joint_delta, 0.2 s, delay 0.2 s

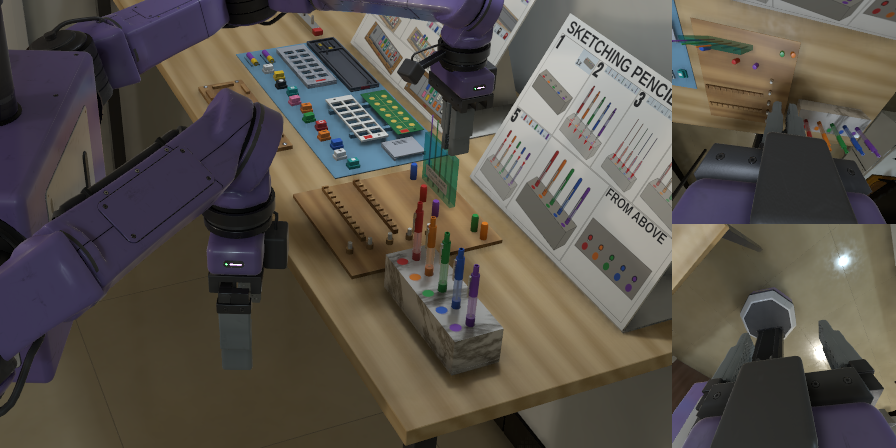R joints 155 59 55 130 -16 -110 96, 341 -202 246, 0 0 -100, 0 -100 0, 94. L joints 105 45 84 75 -40 -120 96, 589 290 177, 0 -1 -100, 41 -91 1, 9. Torso joints 650. Base. Camera 442 -1065 953, -1 83 -56, 100 2 2

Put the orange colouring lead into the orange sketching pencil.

R502499500498503497501500 L490577512422481467365501 T498 B500500500
